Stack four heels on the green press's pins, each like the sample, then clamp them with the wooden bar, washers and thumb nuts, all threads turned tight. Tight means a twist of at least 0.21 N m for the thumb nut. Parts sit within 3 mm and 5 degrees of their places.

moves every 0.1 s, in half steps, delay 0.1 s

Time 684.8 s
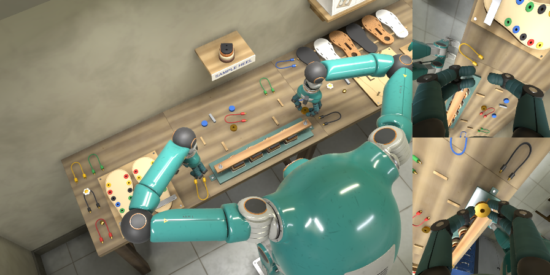C562 R581835452501600500593499463020t500482645i512519647m488518646e653787465 L473833394500600500423500564019t500519629i512483631m488483631e443768326

R499492450497464501500
R498504473498480499500
R499508490498492499500
Rt500509497i500492498m500493498
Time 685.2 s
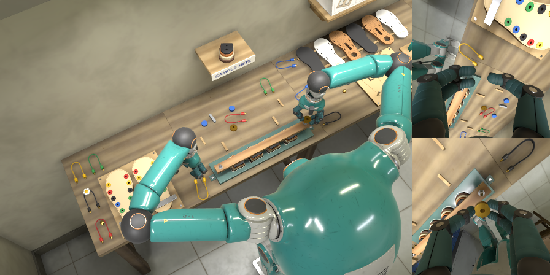C562 R581835445502600500598498480020t500482645i512519647m488518646e651787465 L473833394500600500423500564019t500519629i512483631m488483631e443768326

R500502500t500507498i500493498m500495498
hold
hold
hold
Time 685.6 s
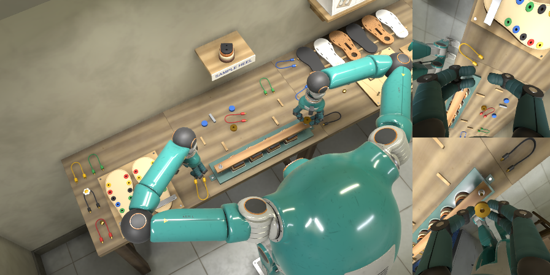C562 R581835445502600499598498480020t500481646i512519647m488518646e651787465 L473833394500600500423500564019t500519629i512483631m488483631e443768326

R502508511
R504516519502500501500
R506520520
R504520517
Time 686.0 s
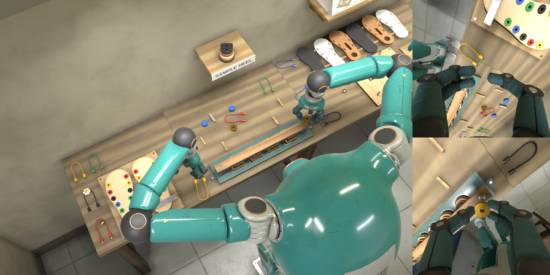C562 R582838448501600500598499480020t500481646i512519647m488518646e654788464 L473833394500600500423500564019t500519629i512483631m488483631e443768326

R501516510
R501512503
R500508500
R500506500
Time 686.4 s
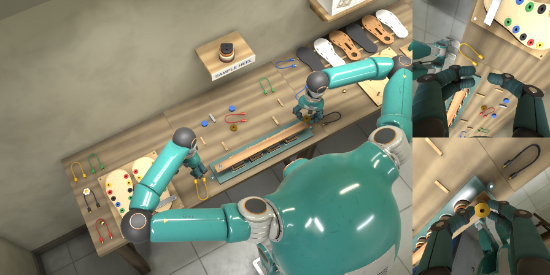C562 R582841449501600500598499480020t500481646i512519647m488518646e654790464 L473833394500600500423500564019t500519629i512483631m488483631e443768326

R500504500
R500504500
R500506500
R500506500
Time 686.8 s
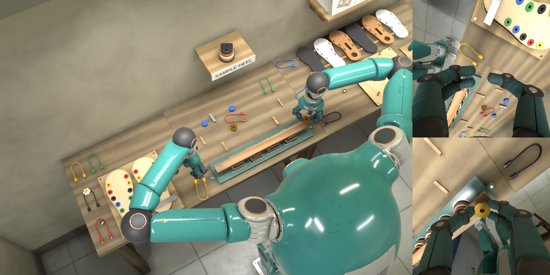C562 R582842449501600500598499480020t500481646i512519647m488518646e654790464 L473833394500600500423500564019t500519629i512483631m488483631e443768326

R500508500
R500510500
R500510500
R500508500
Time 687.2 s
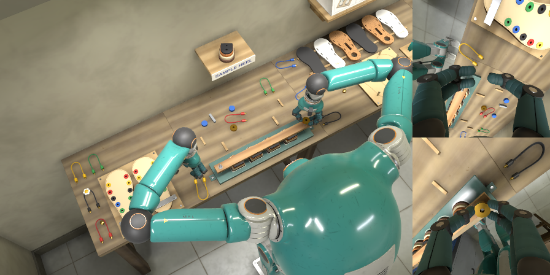C562 R582844449501600500598499480020t500481646i512519647m488518646e654791464 L473833394500600500423500564019t500519629i512483631m488483631e443768326

R500506500
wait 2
Li500499500
Lt500506507i500493506m500493506
Lt500523516i500476515m500476515
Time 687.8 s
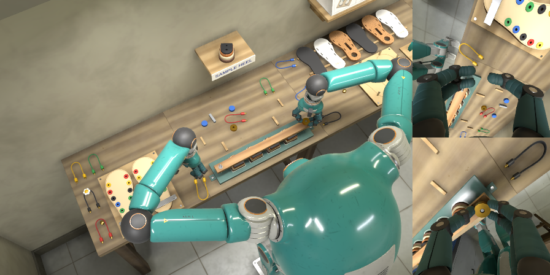C562 R582845449501600500598499480020t500481646i512519647m488519646e655792464 L473833394500600500423500564019t500519630i512482631m488483631e443768326

Lt500541517i500457517m500456517
Lt500544510i500452509m500452509
Lt500535501
Lt500520498i500483498m500483498
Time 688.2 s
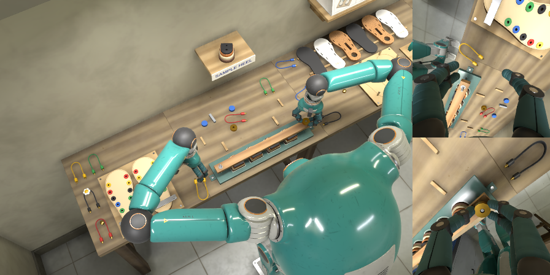C562 R582845449501600500598499480020t500481646i512519647m488519646e655792464 L473833394500600500423500564107t500561648i512437649m488437648e443768326

Li500493499m500493499
hold
Rt500506498i500495498m500496499
Rt500502500i500498500m500499500
R500498500t500499500i500501500m500501500
Rt500498500i500502500m500502500
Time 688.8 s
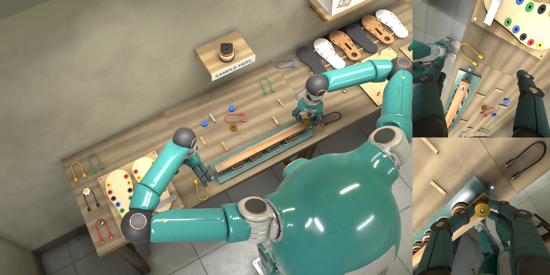C562 R582845449501600500598499480021t500481646i512519647m488519646e655792464 L473833394500600500423500564126t500575646i512426647m488426647e443768326

Rt500497500i500503500m500503500
Rt500496500i500504500m500504500
Rt500493500i500506500m500508500
Rm500505500
hold
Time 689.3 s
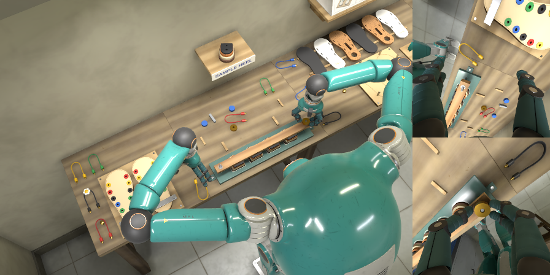C562 R582844449501600500598499480033t500475646i512525647m488525647e655792464 L473833394500600500423500564126t500575646i512426647m488426647e443768326

R500498500 Lt500496500i500504500m500504500
R500490500 L500496500t500488500i500512500m500512500
R503478502500504500500 L501492503
R526462512500516500500 L505488508500498500500t500490499i500510499m500511499
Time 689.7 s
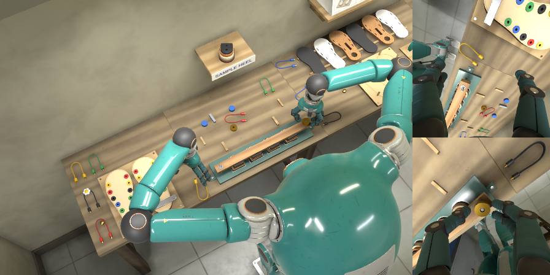C562 R582843449501600500598499480037t500472646i512527647m488527647e655790464 L473833394500600500423500564117t500567646i512434647m488434647e443768326

R550450525500530500500 L511488516500496500500t500493499i500510499m500511499
R575454543500542500500 L521498530500494500500t500494500i500511500m500511500
R586466555501548498500 L529512544500492500500t500494500i500512500m500512500
R576472556501548498500 L535520553500490500500t500494500i500512500m500513500
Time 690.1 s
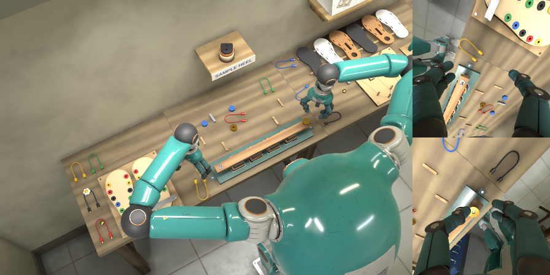C562 R595833456501600500590499456038t500472646i512527647m488527647e671780456 L476832399500600499421500561095t500558646i512446647m488447646e442771334

R554476549501542498500 L537522557500488500500t500493500i500512500m500512500
R530492531500530500500 L537524557500490500500t500492500i500512500m500512500
R512510515500518500500 L535524556500490500500t500491500i500512500m500512500
R504512505 L538524555500490500500t500491500i500512500m500512500
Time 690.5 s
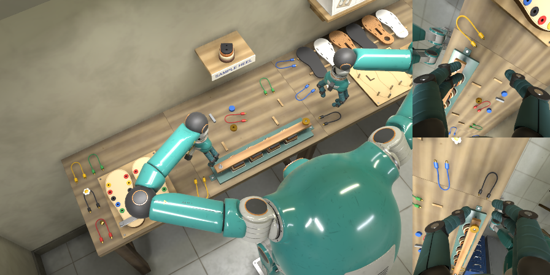C562 R605830464501600500574499433038t500472646i512527647m488527647e678775451 L484837411500600499416501555072t500550646i512460647m488461646e444778351

L540522556500490500500t500491500i500512500m500511500
L539518558500490500500t500491500i500505500m500505500
R500500500500500500500 L539516558503490499500t500489500i500505500m500504500
L539516558503490499500t500488500
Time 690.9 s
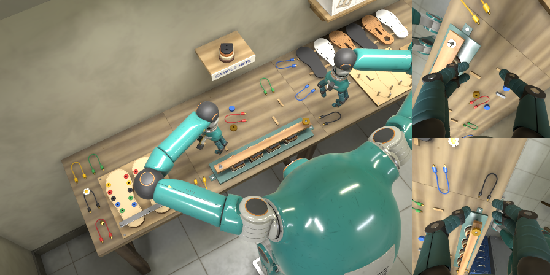C562 R605831465501600500573499432038t500472646i512527647m488527647e678775451 L493841424500600499412501548051t500539646i512471647m488471647e448783366

L540514556500490500500t500499500
L539512558500490500500t500497499i500505499m500505499e534508562
L540514559502490501500i500501500m500501500e536506559
L542514558502490501500t500493499i500502500m500502500
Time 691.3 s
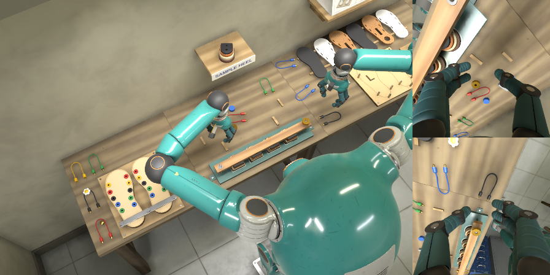C562 R605831465501600500573499432038t500472646i512527647m488527647e678776451 L501845437500600499409501541041t500533645i512475646m488475646e456786380

L540512556500490500500t500497500i500498500m500498500
L536516552500490500500t500499500i500501500m500501500
L532518547501490498500t500499500i500498500m500499500
L523520534503492499500i500499500
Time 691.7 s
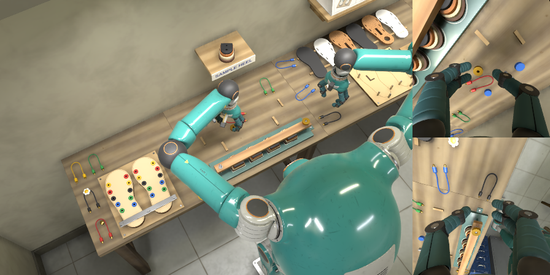C562 R605831465501600500573499432038t500472646i512527647m488527647e678775451 L510848449500600499406500534037t500529645i512475646m488475646e465788391

L513522520502494501500
L505520510
L504516505500498500500
L502510501
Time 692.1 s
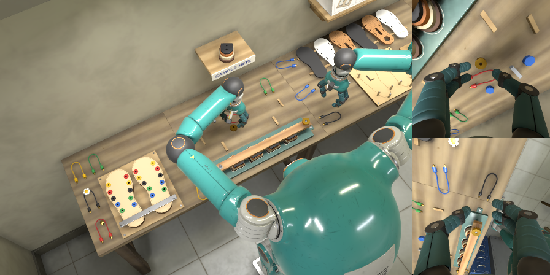C562 R605831465501600500573499432038t500472646i512527647m488527647e678775451 L512852453500600499405500531037t500528645i512474646m488474646e468791393

L500506500
hold
hold
hold
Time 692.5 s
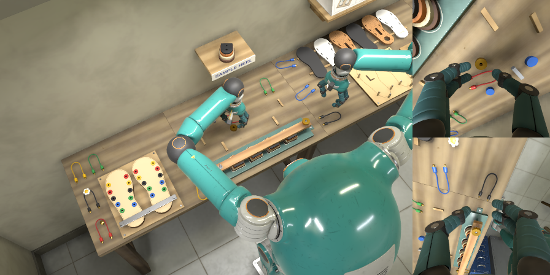C562 R605831465501600500573499432038t500472646i512527647m488527647e678775451 L513854453500600499405500530037t500528645i512474646m488474646e468791393

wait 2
L500510500
L499522502
L499532502
L499536502501500498500
L500534500
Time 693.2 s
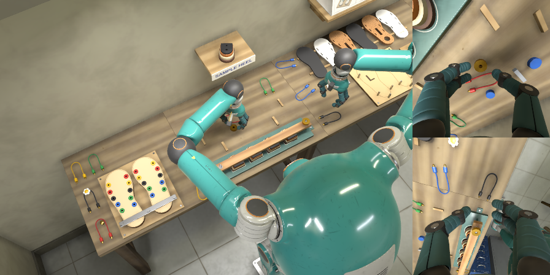C562 R605831465501600500573499432038t500472646i512527647m488527647e678775451 L512859453500600499405500530037t500528645i512474646m488474646e468794393

L500528500
L500520500
L499512502t500497500i500504500m500504500
L500506500t500496500i500505500
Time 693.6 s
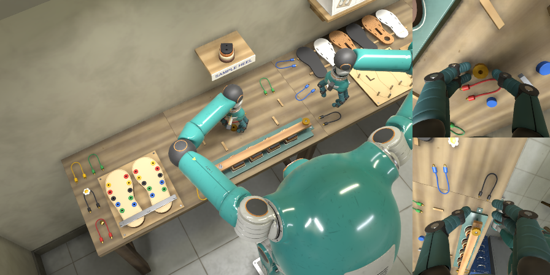C562 R605831465501600500573499432038t500472646i512527647m488527647e678775451 L512864453501600500405501530037t500528645i512474646m488474646e469797393

L500504500m500504500
Lt500496500i500505500m500504500
Lt500496500i500505500m500504500
Li500505500m500504500
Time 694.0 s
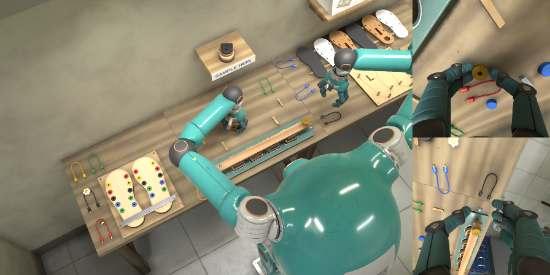C562 R605831465501600500573499432038t500472646i512527647m488527647e678775451 L512865453501600500405501530027t500523645i512479646m488479646e469797393

Lt500496500i500505500m500504500
L500498500t500501500i500502500m500504500
L500492500t500499500m500501500
L499482497t500495498i500504498m500503498
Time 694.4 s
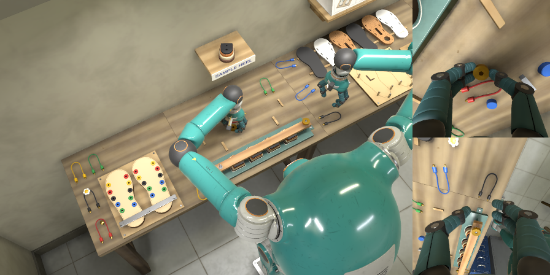C562 R605831465501600500573499432038t500472646i512527647m488527647e678775451 L512865453501600500405501530023t500522645i512482647m488482647e469797393

L496458483t500490497i500507498m500505498
L492436464500498500500t500492497i500505498m500504498
L484436428500494500500t500492498i500506498m500505499
L476446397498494499500i500507498
